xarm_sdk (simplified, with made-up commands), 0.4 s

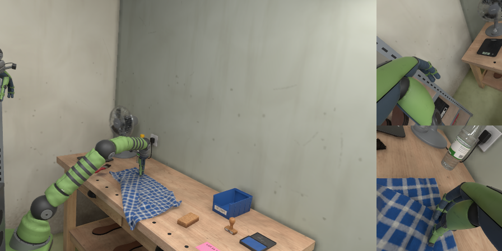R 547 -729 24, -7 2 -100, 98 -16 -7, 31, tips 15 18 147, 23 64 144, 6 64 144. L 361 20 508, 0 0 -100, -100 0 0, 118, tips 15 27 141, 23 -110 144, 6 -110 144. Camera -1447 -579 816, 95 -21 -21, -19 -98 10
right.set_servo_cartesian([547.3, -728.7, 24.5, -175.8, -0.2, 80.6])
right.set_gripper_position(222)
right.move_thumb(15.2, 18.0, 146.6)
right.move_index(23.5, 63.9, 144.1)
right.move_middle(6.1, 63.7, 144.1)
left.set_servo_cartesian([361.0, 19.6, 508.1, 179.9, 0.1, -90.0])
left.set_gripper_position(850)
left.move_thumb(15.1, 27.5, 140.9)
left.move_index(23.1, -110.2, 143.8)
left.move_middle(6.1, -110.3, 143.7)

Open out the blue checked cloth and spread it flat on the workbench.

right.set_servo_cartesian([546.8, -727.8, 14.0, -176.0, -0.2, 80.6])
right.move_thumb(15.1, 18.2, 146.6)
right.move_index(23.5, 64.1, 144.0)
right.move_middle(6.0, 63.6, 144.2)
left.set_servo_cartesian([360.9, 19.7, 508.1, 179.9, 0.0, -89.9])
